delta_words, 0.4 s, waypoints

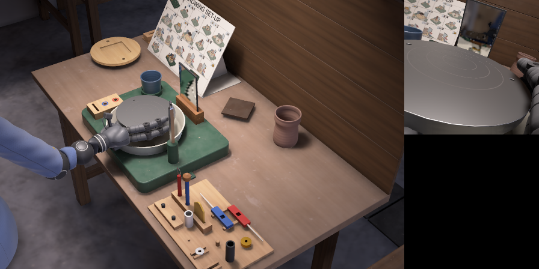R -186 1220 1500, 74 3 68, 66 -23 -71, 138, tips 0 -78 180, 15 79 181, -15 86 178. Base. Camera 2106, 0 65 76, 100 0 0

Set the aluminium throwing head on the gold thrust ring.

R left 6 up 1 near 3 tipleft 1 open 14t500461478i500539479m500532482 B500500500
